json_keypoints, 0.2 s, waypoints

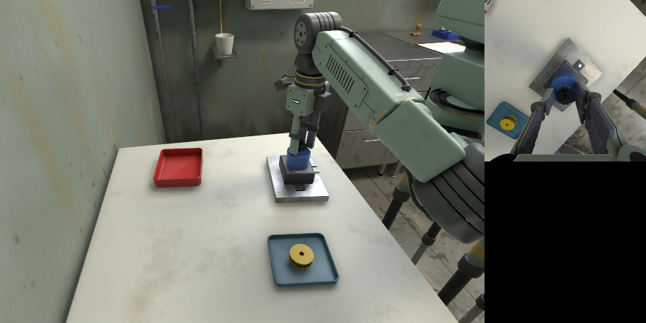R 537 -90 979, 0 0 -100, -83 -56 0, 38. Base. Camera 788 432 1340, -16 -79 -60, -98 20 1
{"arm": {"points": [537.4, -89.5, 1099.2, 561.1, -73.4, 979.2, 513.1, -105.7, 979.3]}, "base": [0.0, 0.0, 0.000]}

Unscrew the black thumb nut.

{"arm": {"points": [537.4, -89.5, 1099.2, 545.5, -84.0, 979.2, 528.9, -95.2, 979.2]}, "base": [-0.1, 0.1, 0.000]}
